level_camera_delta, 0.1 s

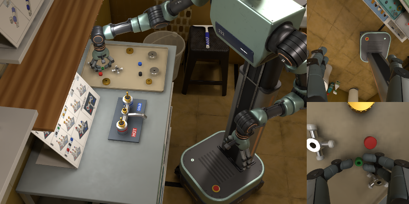R -284 1387 1422, 0 100 0, -94 0 -34, 17, tips 0 -18 129, 12 17 131, -12 17 131. L 350 1348 852, 0 100 2, -48 -2 88, 126, tips 0 75 145, 12 -74 147, -12 -74 147. Base. Camera 2244, 0 76 65, 100 1 0

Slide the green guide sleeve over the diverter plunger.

R500500500500500500493t500505500i500495500m500495500 L500500500500500500500 B500500500
